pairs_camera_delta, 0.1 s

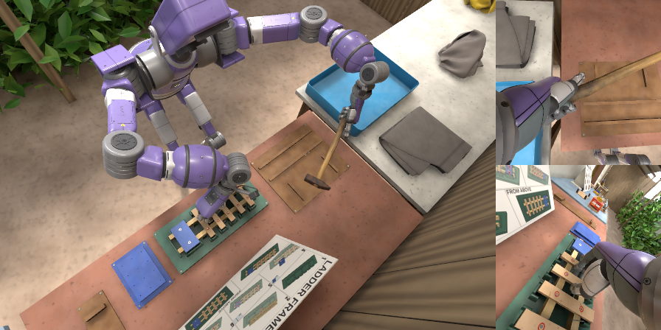R -114 161 921, -7 42 90, -77 56 -32, 13, tips 15 31 124, 23 59 125, 6 59 125, -10 43 56. L 309 -161 1055, -76 26 59, -58 -68 -45, 0, tips 64 -97 79, 22 -38 63, 5 -41 52, -12 -41 47. Base. Camera 1770, 8 -42 -90

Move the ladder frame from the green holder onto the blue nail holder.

R: position x=+0 y=-2 z=-5 grip=-13 thumb thumb_x=+2 thumb_y=+16 thumb_z=-5 index index_x=-1 index_y=-7 index_z=-2 middle middle_x=+0 middle_y=-9 middle_z=-4 ring ring_x=+0 ring_y=-1 ring_z=+0 | L: position x=+0 y=-1 z=-1 rotation rx=-1.1 ry=-0.3 rz=+0.1 thumb thumb_x=+0 thumb_y=+2 thumb_z=+1 index index_x=+0 index_y=-1 index_z=-4 middle middle_x=+0 middle_y=-3 middle_z=+0 ring ring_x=+0 ring_y=-1 ring_z=-1
